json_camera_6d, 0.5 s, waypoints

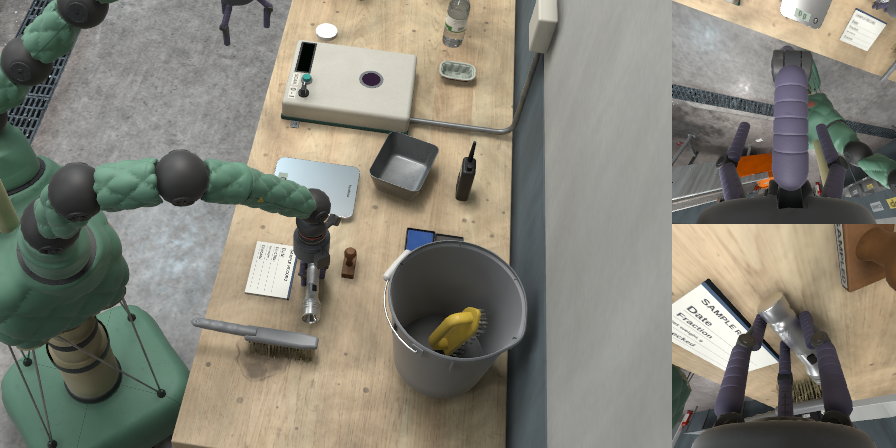R -61 118 1916, -5 64 77, 100 6 1, 43. L -207 -423 1740, -5 58 81, 60 67 -44, 102. Camera 1649, 4 -58 -81
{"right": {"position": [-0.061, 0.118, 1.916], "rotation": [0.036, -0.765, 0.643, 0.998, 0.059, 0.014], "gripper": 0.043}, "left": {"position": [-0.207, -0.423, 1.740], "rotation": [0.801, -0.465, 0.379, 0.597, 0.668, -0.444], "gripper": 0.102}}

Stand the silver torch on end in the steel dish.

{"right": {"position": [-0.047, 0.028, 1.853], "rotation": [0.132, -0.922, 0.364, 0.990, 0.104, -0.096], "gripper": 0.032}, "left": {"position": [-0.209, -0.423, 1.739], "rotation": [0.801, -0.464, 0.379, 0.597, 0.668, -0.444], "gripper": 0.102}}
